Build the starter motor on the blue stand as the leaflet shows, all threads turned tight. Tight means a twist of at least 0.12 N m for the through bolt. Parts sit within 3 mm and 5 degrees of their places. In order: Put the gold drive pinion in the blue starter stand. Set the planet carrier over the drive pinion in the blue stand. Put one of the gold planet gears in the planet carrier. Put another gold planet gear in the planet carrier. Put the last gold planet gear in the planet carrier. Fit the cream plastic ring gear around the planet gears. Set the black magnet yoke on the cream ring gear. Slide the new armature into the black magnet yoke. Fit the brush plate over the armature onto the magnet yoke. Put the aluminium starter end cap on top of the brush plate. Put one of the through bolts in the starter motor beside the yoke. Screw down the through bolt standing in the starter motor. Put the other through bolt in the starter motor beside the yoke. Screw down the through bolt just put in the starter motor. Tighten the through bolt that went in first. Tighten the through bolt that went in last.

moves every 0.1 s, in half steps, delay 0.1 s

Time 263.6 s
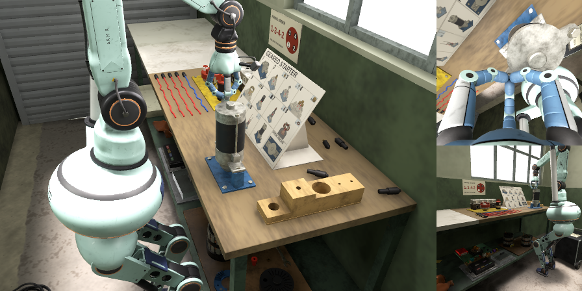C533 R505623499499600500422500438004t500489633i509505633m491506633e434520472

R500494500499452498500t500496500
R500498500500408500500m498501500
R500500500501388502500
R500500500500386500500
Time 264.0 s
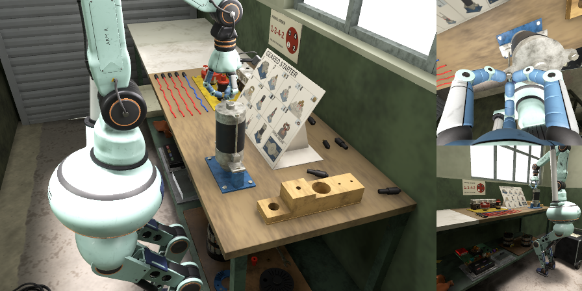C533 R505622499500600500458500409013t500485633i512508633m488508633e433520471

R500500500500384500500
R500500500500386500500m500499500
R500500500500384500500
R500500500498386501500
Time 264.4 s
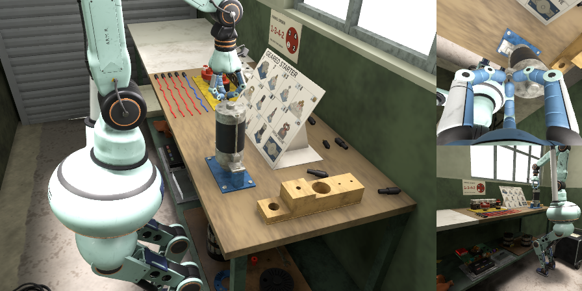C533 R505622500500600500542500409013t500485633i512508633m487508633e433520471

R500500500498384501500
R500500500500386500500
R500500500500384500500
R500500500500386500500
